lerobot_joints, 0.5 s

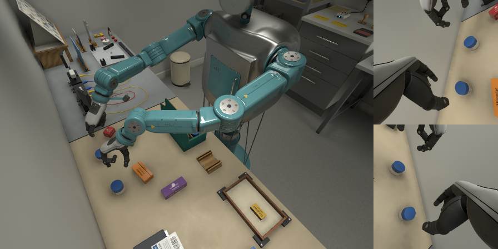R joints 77 5 -50 44 40 -61 -9, 712 -107 187, 15 -21 -97, 83 56 0, 30, tips 15 15 125, 15 78 125, 6 43 74. L joints 86 9 -80 45 61 -53 2, 706 96 184, 14 22 -97, -83 56 0, 30, tips 15 -15 124, 15 -78 125, 6 -43 74. Torso joints 334. Base. Camera 710 560 835, -37 -55 -74, -83 56 0
{"right_j1.pos": 76.9, "right_j2.pos": 5.4, "right_j3.pos": -50.3, "right_j4.pos": 43.8, "right_j5.pos": 39.7, "right_j6.pos": -60.9, "right_j7.pos": -9.3, "right_grip.pos": 31, "right_thumb_x.pos": 14.9, "right_thumb_y.pos": 15.3, "right_thumb_z.pos": 124.6, "right_index_x.pos": 15.1, "right_index_y.pos": 77.6, "right_index_z.pos": 125.4, "right_middle_x.pos": 6.3, "right_middle_y.pos": 43.2, "right_middle_z.pos": 73.8, "left_j1.pos": 86.4, "left_j2.pos": 9.3, "left_j3.pos": -80.1, "left_j4.pos": 45.3, "left_j5.pos": 61.3, "left_j6.pos": -52.8, "left_j7.pos": 1.9, "left_grip.pos": 31, "left_thumb_x.pos": 15.1, "left_thumb_y.pos": -15.5, "left_thumb_z.pos": 124.4, "left_index_x.pos": 15.1, "left_index_y.pos": -77.7, "left_index_z.pos": 125.1, "left_middle_x.pos": 6.1, "left_middle_y.pos": -43.2, "left_middle_z.pos": 74.2, "t1.pos": 333.8, "forward.pos": 0.0, "left.pos": 0.0, "turn_left.pos": 0.0}

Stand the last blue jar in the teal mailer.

{"right_j1.pos": 75.3, "right_j2.pos": 4.8, "right_j3.pos": -44.9, "right_j4.pos": 46.4, "right_j5.pos": 35.1, "right_j6.pos": -63.7, "right_j7.pos": -10.2, "right_grip.pos": 31, "right_thumb_x.pos": 15.0, "right_thumb_y.pos": 15.2, "right_thumb_z.pos": 124.5, "right_index_x.pos": 15.2, "right_index_y.pos": 77.8, "right_index_z.pos": 125.4, "right_middle_x.pos": 6.3, "right_middle_y.pos": 43.5, "right_middle_z.pos": 73.5, "left_j1.pos": 83.0, "left_j2.pos": 9.3, "left_j3.pos": -70.1, "left_j4.pos": 48.0, "left_j5.pos": 52.4, "left_j6.pos": -57.2, "left_j7.pos": 0.8, "left_grip.pos": 32, "left_thumb_x.pos": 15.0, "left_thumb_y.pos": -15.4, "left_thumb_z.pos": 124.4, "left_index_x.pos": 15.2, "left_index_y.pos": -77.5, "left_index_z.pos": 125.1, "left_middle_x.pos": 6.1, "left_middle_y.pos": -43.2, "left_middle_z.pos": 74.3, "t1.pos": 308.6, "forward.pos": 0.0, "left.pos": 0.0, "turn_left.pos": 0.0}
